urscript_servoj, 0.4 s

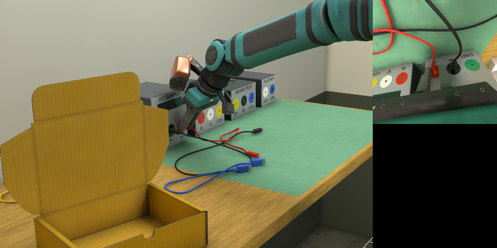R joints 8 -3 114 17 39 -29, 711 -44 907, 54 10 -83, -19 98 0, 19. Base. Camera -362 971 1340, 70 -66 -28, -69 -72 -2
servoj([0.1427, -0.0555, 1.9824, 0.2993, 0.6820, -0.5123])
rq_move(211)
set_base([0.000, 0.000, 0.0000])

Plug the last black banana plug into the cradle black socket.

servoj([0.1455, -0.0600, 1.9819, 0.3038, 0.6891, -0.5230])
rq_move(191)
set_base([0.000, 0.000, -0.0001])
